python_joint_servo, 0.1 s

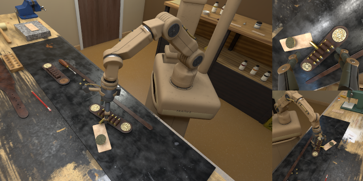R joints 58 42 81 -13 57 93, 278 -339 64, 11 -11 -99, -97 -22 -8, 87, tips 0 -51 123, 10 51 124, -10 49 123. Torso joints 506. Camera 714 -256 583, -74 5 -67, -3 99 11
arm.servo_j([1.018, 0.731, 1.408, -0.221, 0.996, 1.616])
arm.gripper.move(0.087)
arm.move_thumb(0.000, -0.051, 0.123)
arm.move_index(0.010, 0.051, 0.124)
arm.move_middle(-0.010, 0.049, 0.123)
torso.move(0.506)

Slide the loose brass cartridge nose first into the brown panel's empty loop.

arm.servo_j([1.014, 0.745, 1.389, -0.233, 1.019, 1.767])
arm.gripper.move(0.084)
arm.move_thumb(0.000, -0.048, 0.123)
arm.move_index(0.010, 0.049, 0.124)
arm.move_middle(-0.010, 0.047, 0.123)
